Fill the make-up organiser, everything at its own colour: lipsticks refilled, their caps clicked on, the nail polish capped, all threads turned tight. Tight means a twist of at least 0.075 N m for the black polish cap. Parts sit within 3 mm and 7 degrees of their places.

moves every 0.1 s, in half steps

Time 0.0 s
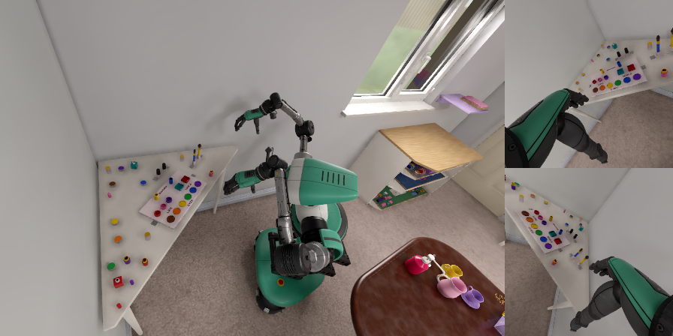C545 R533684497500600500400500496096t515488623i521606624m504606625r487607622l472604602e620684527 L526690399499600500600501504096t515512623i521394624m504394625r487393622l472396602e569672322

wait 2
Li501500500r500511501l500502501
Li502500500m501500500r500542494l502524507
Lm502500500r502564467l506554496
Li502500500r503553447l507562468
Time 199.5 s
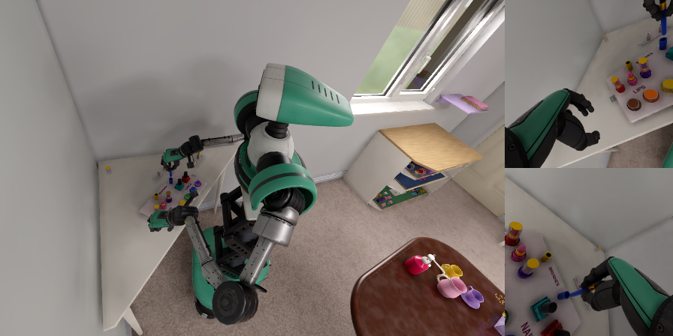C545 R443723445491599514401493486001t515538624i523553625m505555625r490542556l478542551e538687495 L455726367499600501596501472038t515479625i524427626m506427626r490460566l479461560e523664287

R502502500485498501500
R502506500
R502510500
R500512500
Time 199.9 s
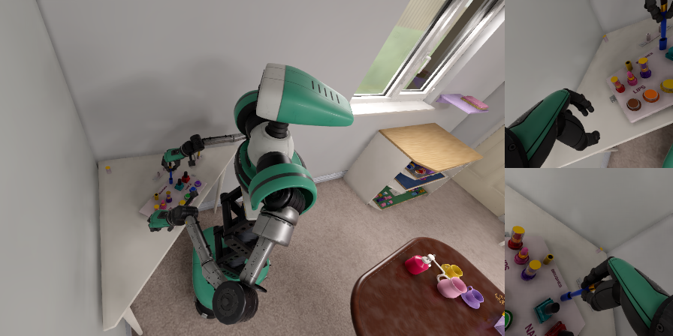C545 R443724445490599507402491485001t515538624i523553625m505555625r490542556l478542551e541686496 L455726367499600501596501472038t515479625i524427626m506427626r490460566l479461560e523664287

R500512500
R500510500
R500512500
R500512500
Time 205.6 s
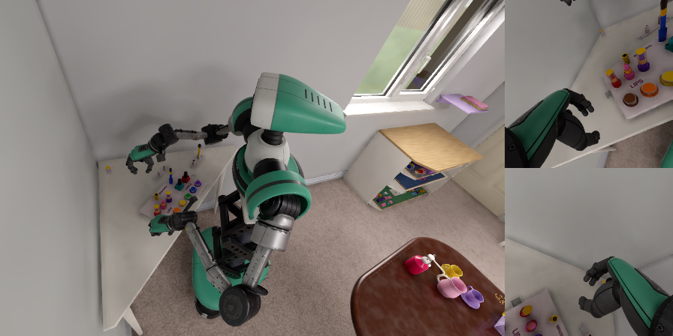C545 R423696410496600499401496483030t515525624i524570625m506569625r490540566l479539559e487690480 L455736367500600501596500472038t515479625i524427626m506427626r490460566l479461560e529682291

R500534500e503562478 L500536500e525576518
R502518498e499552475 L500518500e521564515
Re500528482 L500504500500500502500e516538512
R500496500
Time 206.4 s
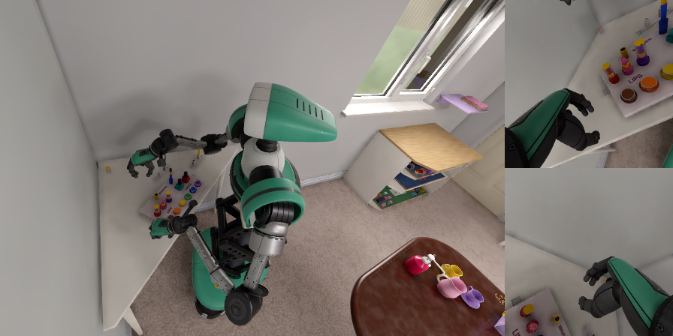C545 R423700410495600499401495483030t515525624i524570625m506569625r490540566l479539559e488700475 L455741367499600501596501472038t515479625i524427626m506427626r490460566l479461560e534695294

R476524515500508500500
R460540526500514500500
R447554536500518500500
R438562544500522500500
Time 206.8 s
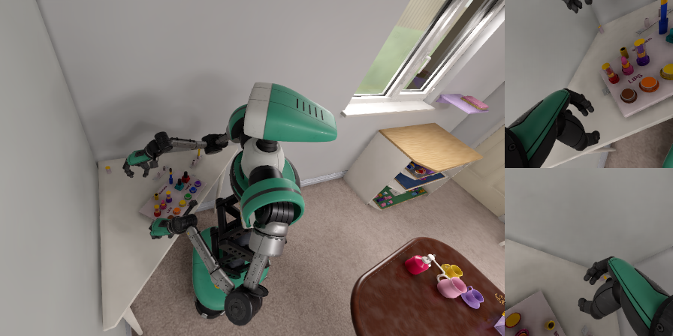C545 R415708415496600500400496492035t515522624i524571625m506572625r490540566l479539559e489701476 L455741367499600501596501472038t515479625i524427626m506427626r490460566l479461560e534695294

R433562547498524500500
R428560548498524502500
R428556548500526502500
R426550552500526502500
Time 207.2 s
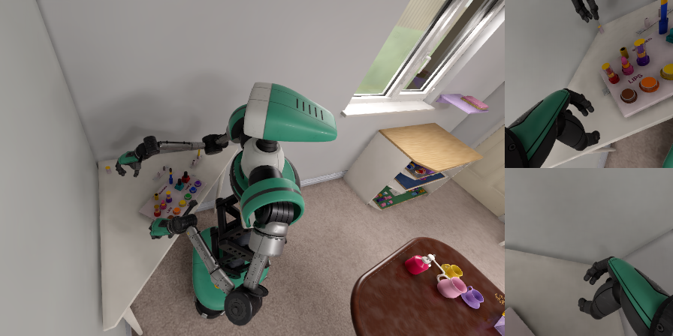C545 R401721425496600499401496510035t515522624i524571625m506572625r490540566l479539559e489701476 L455741367499600501596501472038t515479625i524427626m506427626r490460566l479461560e534695294

R421546553500526500500
R419540552500528500500
R417532554500530502500
R417524556500530502500
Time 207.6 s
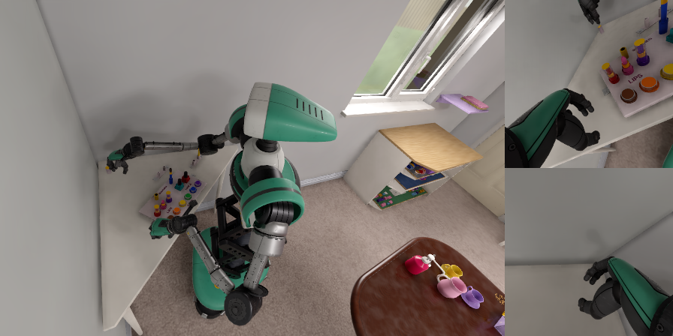C545 R384729437497600499405497530035t515522624i524571625m506572625r490540566l479539559e483698471 L455741367499600501596501472038t515479625i524427626m506427626r490460566l479461560e534695294

R416520558500530502500
R419520554500528502500
R427526548500524502500
R448530534502518502500
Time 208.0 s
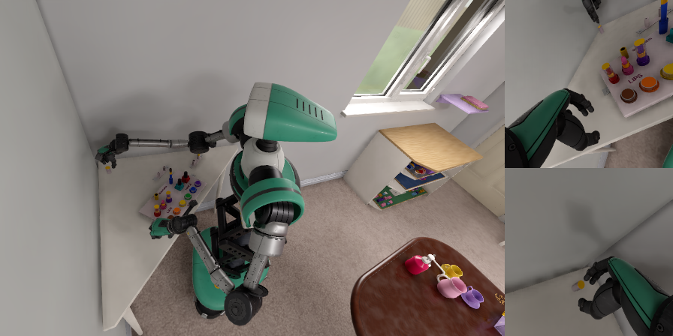C545 R367735448497600499412498548035t515522624i524571625m506572625r490540566l479539559e472690463 L455741367499600501596501472038t515479625i524427626m506427626r490460566l479461560e534695294

R472532517502510502500
R491522504
R498508502
R500502500
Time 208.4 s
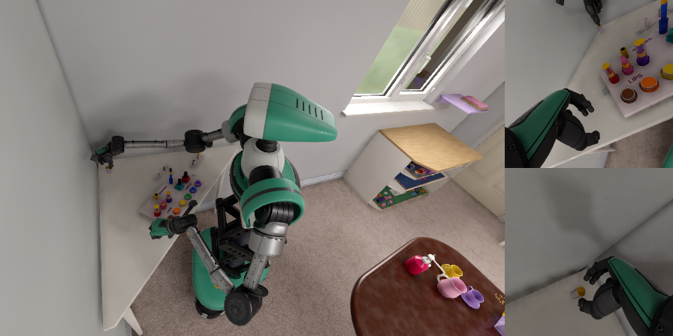C545 R363740450497600500414497552035t515522624i524571625m506572625r490540566l479539559e469687460 L455741367499600501596501472038t515479625i524427626m506427626r490460566l479461560e534695294

hold
hold
R500508498
R500518498
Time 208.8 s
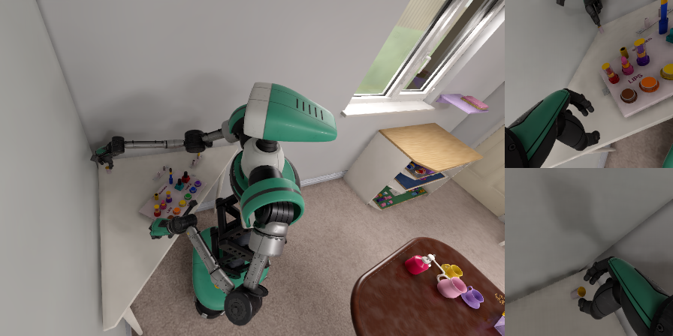C545 R363741450496600500414497552035t515522624i524571625m506572625r490540566l479539559e469687460 L455741367499600501596501472038t515479625i524427626m506427626r490460566l479461560e534695294

R500522498
R500520498t500502500i500498500m500497500
R500516498t500504500i500496500m500495500
R500512500i500496500
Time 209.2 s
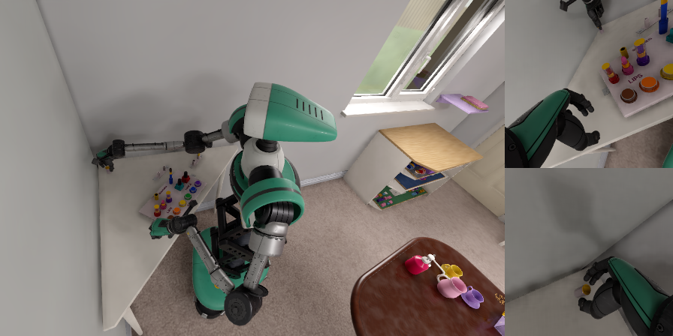C545 R363745450497600500414497552031t515523624i524570625m506570625r490540566l479539559e469687458 L455741367499600501596501472038t515479625i524427626m506427626r490460566l479461560e534695294

Rt500504500i500496500m500495500
Rt500503500i500496500m500495500
Ri500496500m500495500
Rt500503500i500496500m500495500
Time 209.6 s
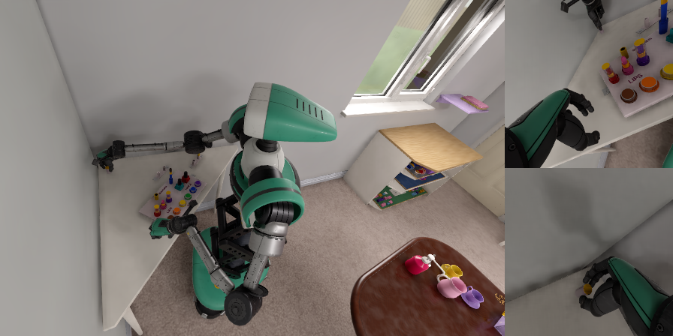C545 R363746450496600500414497552022t515527624i524565625m506564625r490540566l479539559e469686458 L455741367499600501596501472038t515479625i524427626m506427626r490460566l479461560e534695294

Rt500503500i500495500m500495500
R500496500t500503500i500495500m500495500
R505484497t500499500i500495500m501500500
R514468493500498500500t500502500i500499500m500499499
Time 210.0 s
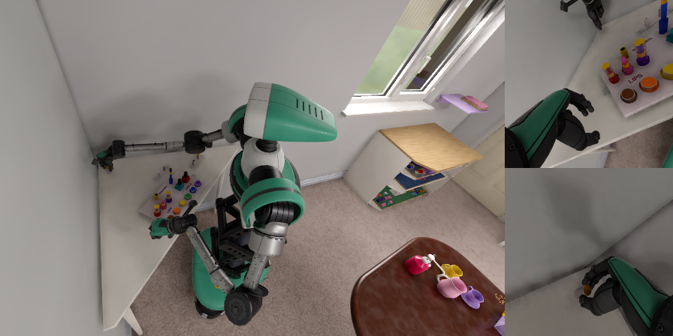C545 R364744450496600500414497552018t515528624i524560626m506560626r490540566l479539559e469687459 L455741367499600501596501472038t515479625i524427626m506427626r490460566l479461560e534695294

R535458481500494500500t500507498i499499499m500497498r500500498l500500499
R560454468500488500500t501508498r500500497l501500497e542540544
R580462458500484498500t501508498i499497499m500496499
R590472452498482498500r500500497
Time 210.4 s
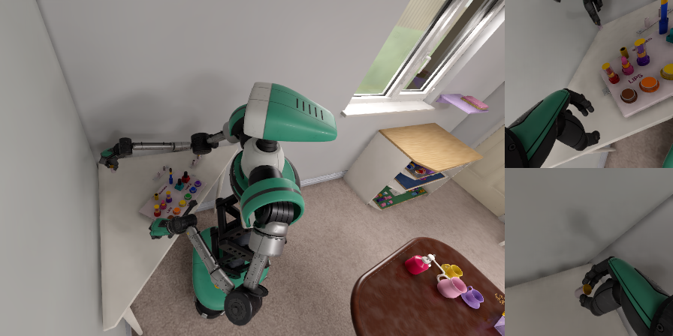C545 R375735444496600500411496545016t515529624i523561625m506560625r491540563l479539557e478695467 L455741367499600501596501472038t515479625i524427626m506427626r490460566l479461560e534695294

R592482450498482498500t500506499i500496499r499500497l500500498
R593486448500482498500l500500498
R593488448500482498500r500500497l500501498
R595488448498482498500
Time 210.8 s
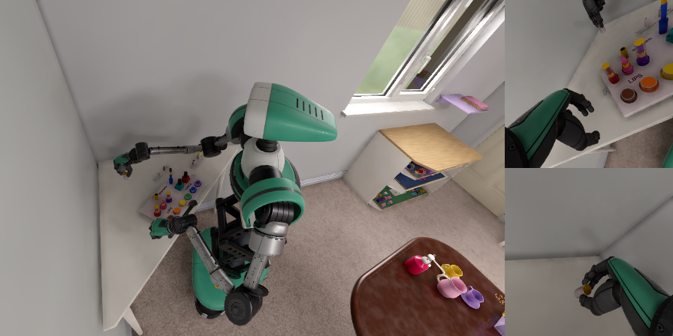C545 R394732433496600500406496534016t515529624i524561625m506560626r490540560l479539555e489702472 L455741367499600501596501472038t515479625i524427626m506427626r490460566l479461560e534695294

R594488450498482498500
R592486450500482498500r500501499l500501499
R593482448500482498500e534512515
R593480448500482498500e530510514
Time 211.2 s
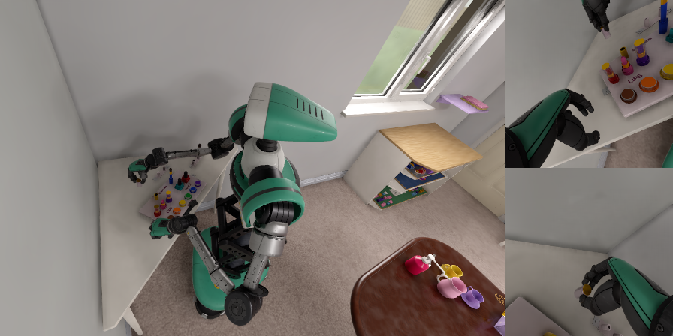C545 R414729423496600499402497521016t515529624i524560625m506560626r490541559l478541553e499706476 L455741367499600501596501472038t515479625i524427626m506427626r490460566l479461560e534695294

R592480450500482500500
R590480450500484500500
R590482450500484498500
R586488451498484498500
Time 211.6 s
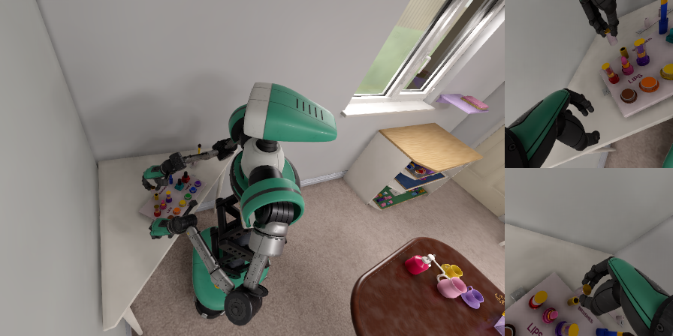C545 R433725412496600499401496509016t515529624i524560625m506560626r490541559l478541553e505708477 L455741367499600501596501472038t515479625i524427626m506427626r490460566l479461560e534695294

R565504463498486498500
R539522478500492498500
R518536492
R505538497500498500500
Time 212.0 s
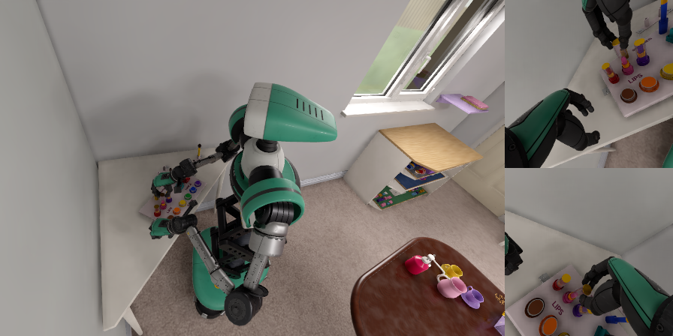C545 R443728407497600499400497503016t515529624i524560625m506560626r490541559l478541553e510710477 L455741367499600501596501472038t515479625i524427626m506427626r490460566l479461560e534695294

R500528500
R500512500
hold
hold
hold
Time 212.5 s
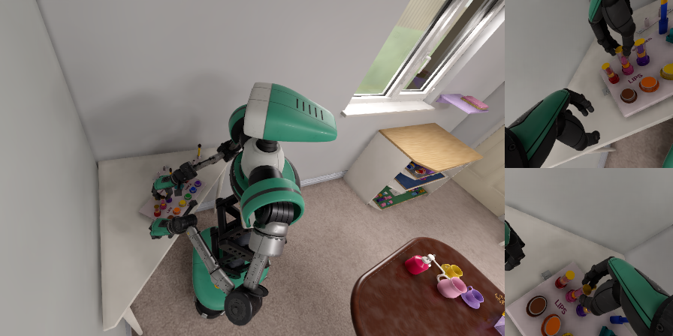C545 R443732407497600499400497502016t515529624i524560625m506560626r490541559l478541553e511710478 L455741367499600501596501472038t515479625i524427626m506427626r490460566l479461560e534695294

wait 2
R500500500
R500502500498500500500
R500504500
R500506502
R500508502
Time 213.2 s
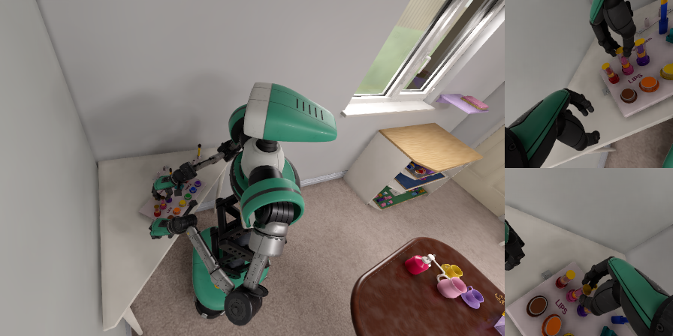C545 R443733407497600498400497502016t515529624i524560625m506560626r490541559l478541553e512710478 L455741367499600501596501472038t515479625i524427626m506427626r490460566l479461560e534695294

R500510500
R500512500
R502514500e499498506
R500510500t500504499i500498499m500498499
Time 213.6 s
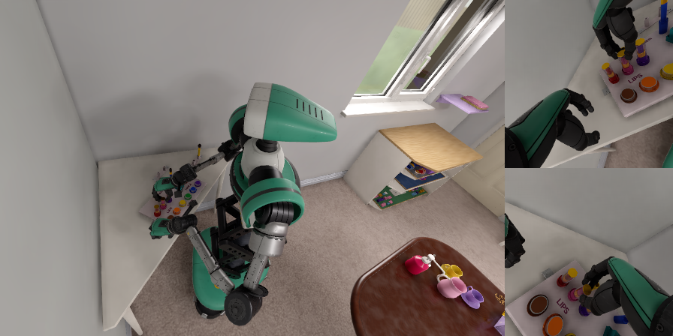C545 R443735407497600498400497502016t515529624i524560625m506560626r490541559l478541553e512710479 L455741367499600501596501472038t515479625i524427626m506427626r490460566l479461560e534695294

R498506500t500501500i500499500m500499500
Rt500499500i500501500m500501500
Rt500498500i500502500m500502500
Rt500498500i500503500m500503500
Rt500497500i500503500m500503500
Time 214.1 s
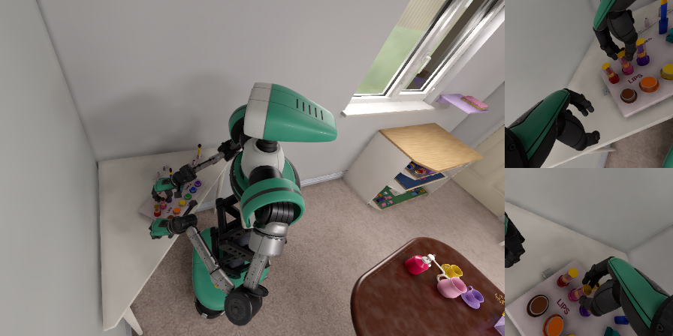C545 R443736407497600498400497502020t515527624i524562625m506562626r490541559l478541553e512709479 L455741367499600501596501472038t515479625i524427626m506427626r490460566l479461560e534695294

Rt500497500i500506500m500507500r500500502l500500502
R502500500t500501500i500502500m500503500l500499504
Rt500498500i500505500m500506500
Rt500499500r500500502l501499504
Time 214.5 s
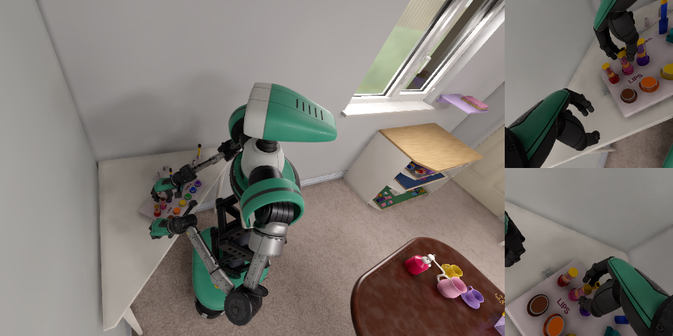C545 R443736407497600498400497502026t515525624i524567625m506567626r490541561l478540556e512709479 L455741367499600501596501472038t515479625i524427626m506427626r490460566l479461560e534695294

hold
Rr500500502l500500502
R500490500500500498500r500500502l500500501
R500476500
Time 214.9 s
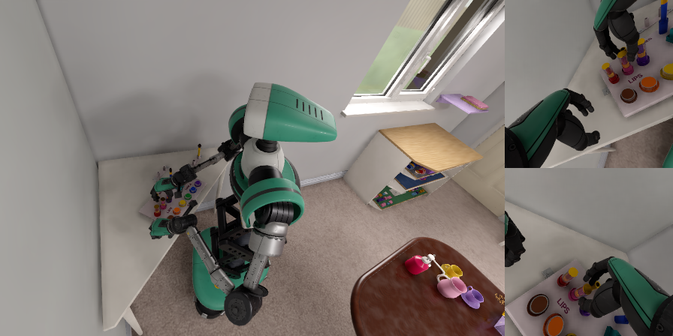C545 R443736407497600498400497502031t515524624i524570625m506570626r490541563l478539559e512709479 L455741367499600501596501472038t515479625i524427626m506427626r490460566l479461560e534695294

R500474498500500498500r500500502
R500482498501500496500
R500490498r500500502
Rr500499501
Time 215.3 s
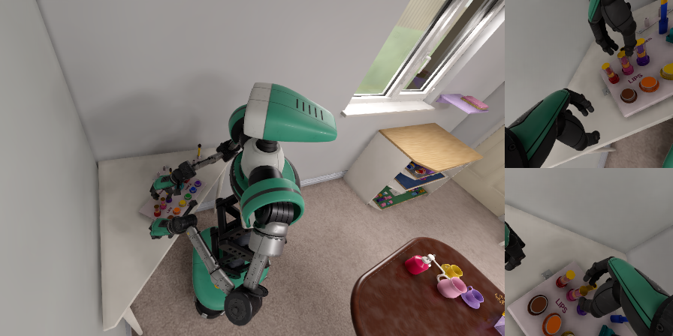C545 R443732407499600498400499502031t515524624i524570625m506570626r490541565l479539559e510710478 L455741367499600501596501472038t515479625i524427626m506427626r490460566l479461560e534695294

hold
Rt500501500i500499500m500498500
Rt500505500i500495500m500494500
hold
Rt500505500i500495500m500494500
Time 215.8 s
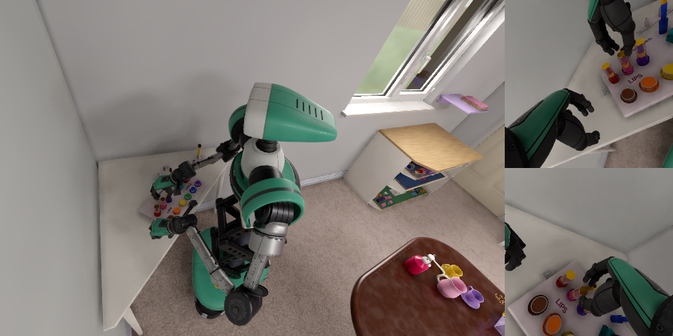C545 R443731407499600498400499502023t515527624i524566625m506566626r490540566l479539559e510710477 L455741367499600501596501472038t515479625i524427626m506427626r490460566l479461560e534695294

Rt500504500i500495500m500494500
Rt500504500i500495500m500494500
Rt500504500i500495500m500494499
Rt500504500i499495500m500494499
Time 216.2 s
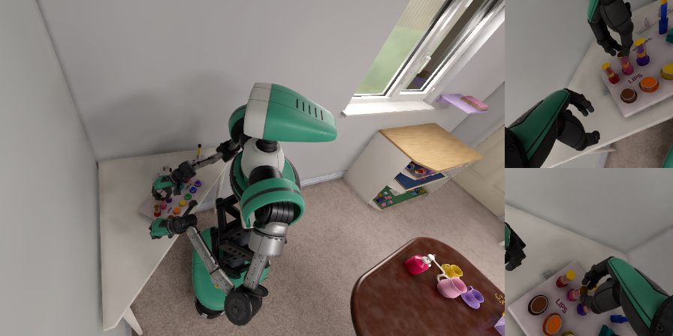C545 R443731407499600498400499502012t515532624i524560625m506559626r490540566l479539559e510710477 L455741367499600501596501472038t515479625i524427626m506427626r490460566l479461560e534695294

Rt500504500i500495500m500494500
Rt500504500i500495500m500495500
Rt500505500i500495500m500495500
Rt500505500i500494500
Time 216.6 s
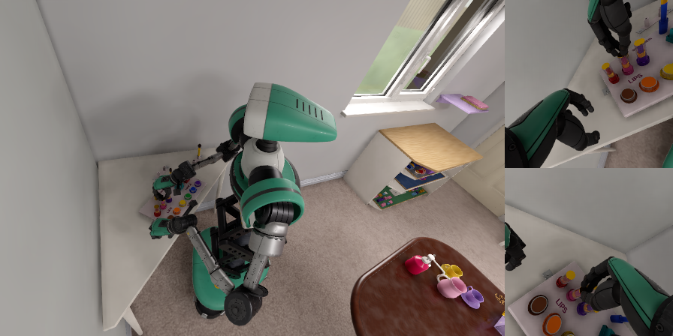C545 R443731407499600498400499502002t515537624i524555626m506552625r490540566l479539559e510710477 L455741367499600501596501472038t515479625i524427626m506427626r490460566l479461560e534695294

Rt500505500
R500502500t500505500
R500508500t500504499i499497499m500498499
R500512502t500508497i498496498m499496498r500500498l500500499
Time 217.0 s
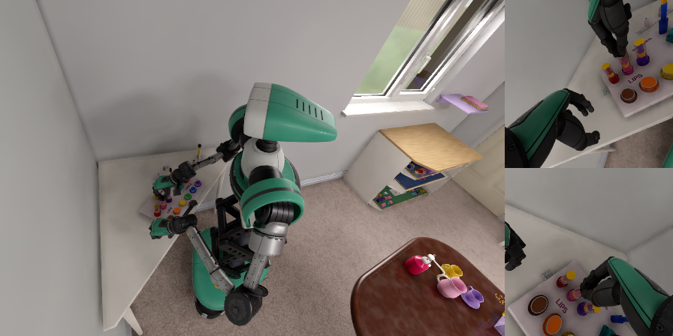C545 R443732406499600498400499502000t515541625i524551626m506551625r490540566l479539559e510710478 L455741367499600501596501472038t515479625i524427626m506427626r490460566l479461560e534695294

R502518502t501511496i498494498m499495498r500500497l500500497
R500522502t501514495i498494498m499494497l501500497
R500526502t502514495i498493497m500494497r500500497
R500528502t502513495i498494497m500495497r500500497l501501498
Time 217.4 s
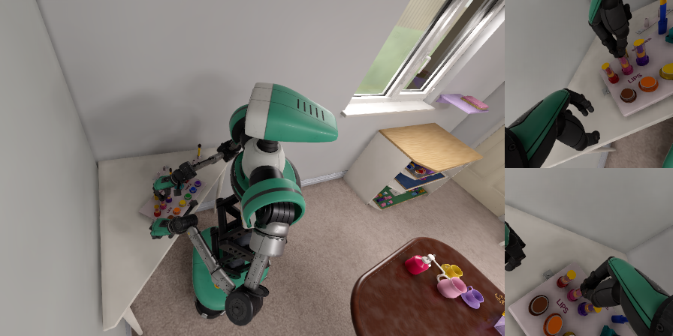C545 R443732406499600497400499502000t515542624i523549625m506549625r491540563l479539557e511710478 L456741367499600501596501472038t515479625i524427626m506427626r490460566l479461560e534695294

Rt502511496l500500498
Rt502513495m499495497r499500497l500500498
Rl500500498
hold
R499516504t502510496i499496498m500497498
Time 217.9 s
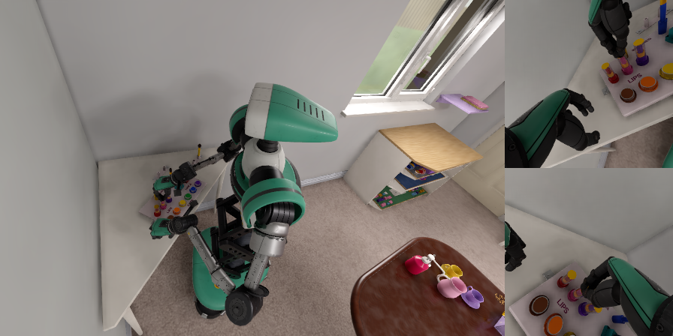C545 R443732406498600497400499502000t514543624i523550625m506549624r490540559l479540553e511710478 L456741367499600501596501472038t515479625i524427626m506427626r490460566l479461560e534695294

R499500504t501505498i500499499m500500499r500500503l500500502
R492486509502498498500t501494500i501508500m501508500r500500504l500499505
R485476513500494500500t500487501i501515501m501515501r500499504
R469480528500486500500t500481501i501517501m500519501r500500502l501499504
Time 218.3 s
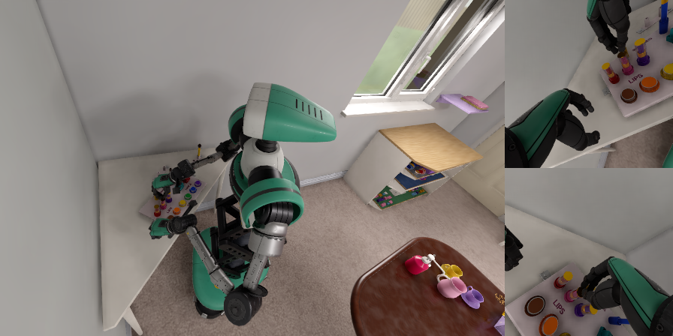C545 R442730408500600498400500500003t515538624i524556625m506556624r490540562l478539557e509709478 L455741367499600501596501472038t515479625i524427626m506427626r490460566l479461560e534695294

R452490545500480500500i500514500m500514501r500500502
R447500548500480500500r500500502
R460506536500484500500r500500502
R477506520500490502500e493484523
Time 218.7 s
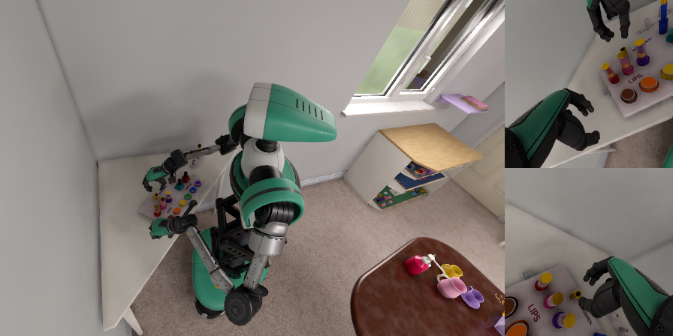C545 R432730416500600498401500487031t515524624i524570625m506570625r490539565l479539559e507705486 L455741367499600501596501472038t515479625i524427626m506427626r490460566l479461560e534695294

Rr500501501
Rr500501501
hold
hold
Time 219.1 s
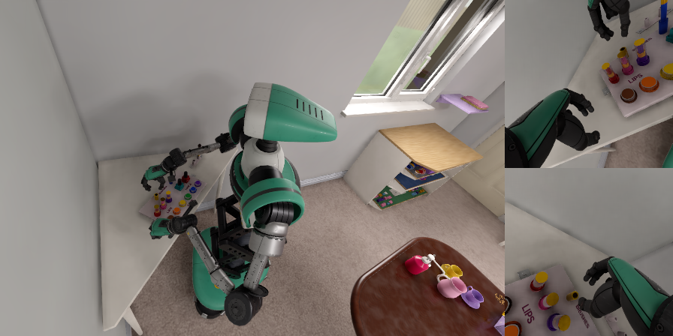C545 R431730417499600498401499485032t515523624i524570625m506570625r490540566l479539559e506704488 L455741367499600501596501472038t515479625i524427626m506427626r490460566l479461560e534695294

R500492500e503498495 L500492500e507500506
R500478500e511490488 L500478500e514492513
R500460500e516476483 L500462500e517480518
R500450500e514466481 L500450500e517470518
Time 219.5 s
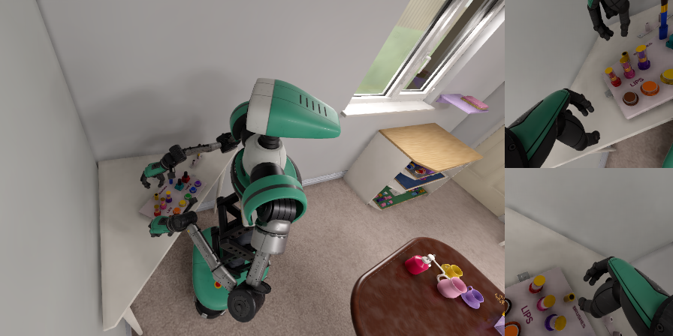C545 R431724417499600498401499485032t515523624i524570625m506570625r490540566l479539559e508702486 L455735367499600501596501472038t515479625i524427626m506427626r490460566l479461560e536693296

R502446498e512464480 L502446500e515466515
R500452500e512464484 L502452498e514466513
R500458500e511464488 L500458500e512466513
R500462500e513464488 L498462500e510466512
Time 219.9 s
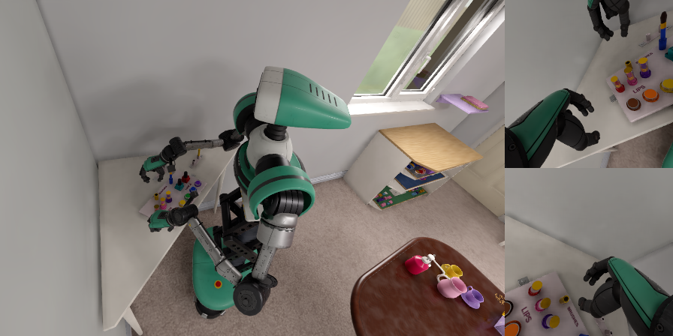C545 R431713417499600498401499485032t515523624i524570625m506570625r490540566l479539559e510694482 L455725367499600501596501472038t515479625i524427626m506427626r490460566l479461560e539686299

R500462500e513464486 L500462500e512466513
R500466500e513464486 L502464500e513468515
R502474498e517466485 L502474500e515470517
R502490500e515482487 Le513486515
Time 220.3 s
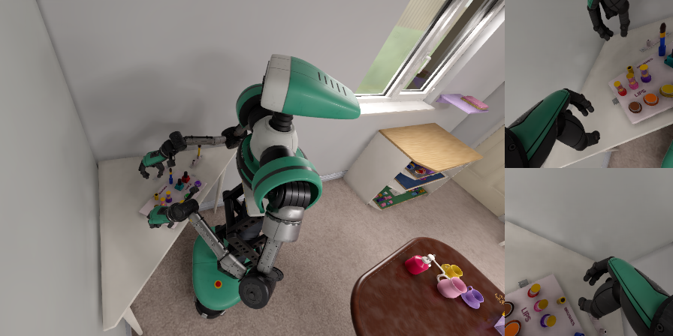C545 R431707417499600498401499485032t515523624i524570625m506570625r490540566l479539559e513686479 L455719367499600501596501472038t515479625i524427626m506427626r490460566l479461560e541679302

R500500500e508496491
hold
hold
hold
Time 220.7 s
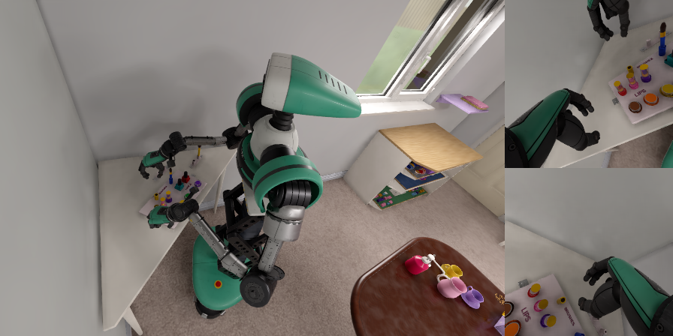C545 R431708417499600498401499485032t515523624i524570625m506570625r490540566l479539559e514686478 L455719367499600501596501472038t515479625i524427626m506427626r490460566l479461560e542679303

R500498500500498500500
R500494492500492498500
R496486472498480498500
R492476449498464498500e453486500
